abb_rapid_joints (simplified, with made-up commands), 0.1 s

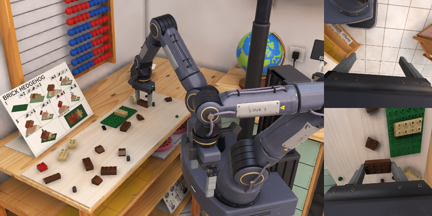R joints 53 30 -25 91 10 42 61, 203 -638 79, 0 0 -100, 65 -76 0, 62. L joints -14 -22 -5 121 -22 85 13, 241 269 338, 0 0 -100, 0 100 0, 110. Torso joints 535. Base. Camera 564 1016 1021, -23 -83 -50, -97 26 1
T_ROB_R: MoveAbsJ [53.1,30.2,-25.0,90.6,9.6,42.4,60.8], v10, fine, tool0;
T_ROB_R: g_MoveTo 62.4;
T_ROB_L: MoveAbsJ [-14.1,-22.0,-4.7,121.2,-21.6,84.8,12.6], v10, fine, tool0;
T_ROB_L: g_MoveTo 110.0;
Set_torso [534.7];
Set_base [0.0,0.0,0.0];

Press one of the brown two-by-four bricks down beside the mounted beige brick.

T_ROB_R: MoveAbsJ [46.2,33.4,-25.1,86.2,7.3,44.6,67.8], v400, fine, tool0;
T_ROB_R: g_MoveTo 52.9;
